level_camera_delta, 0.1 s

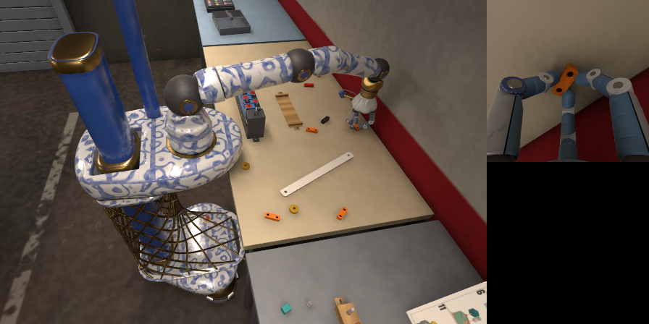R 486 741 870, 6 100 3, 89 -7 44, 21, tips 0 -19 146, 15 10 146, -16 10 146. Base. Camera 1607, 2 75 66, 100 -3 0

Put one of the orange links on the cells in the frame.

R500499500500500500481t500510496i492494495m510493495 B500500500
